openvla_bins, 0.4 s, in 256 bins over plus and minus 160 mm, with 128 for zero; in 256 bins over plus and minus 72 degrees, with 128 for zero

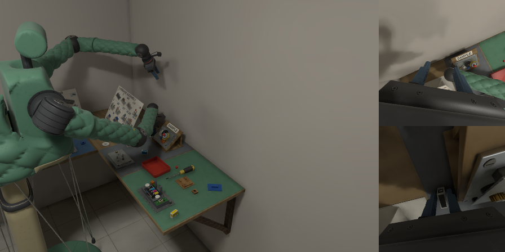R -275 57 2224, -4 87 49, 56 43 -71, 25. L -219 -351 1998, 38 60 70, 1 75 -66, 56. Base. Camera 1177, 4 -87 -49

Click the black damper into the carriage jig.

128 129 128 128 128 128 0 128 128 128 128 128 128 129 128 128 128
